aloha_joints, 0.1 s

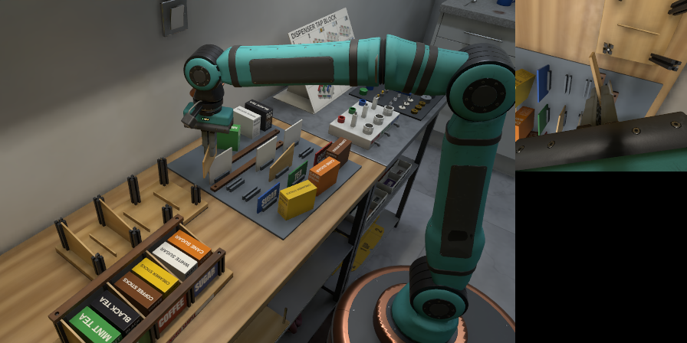R joints -25 5 96 0 79 86, 648 270 159, -1 -1 -100, 88 47 -1, 3. Camera 20 881 780, 48 -62 -62, -77 -64 5
[-0.432, 0.091, 1.677, -0.004, 1.379, 1.509, 0.03]

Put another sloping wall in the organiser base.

[-0.487, 0.148, 1.605, 0.004, 1.389, 1.204, 0.00]
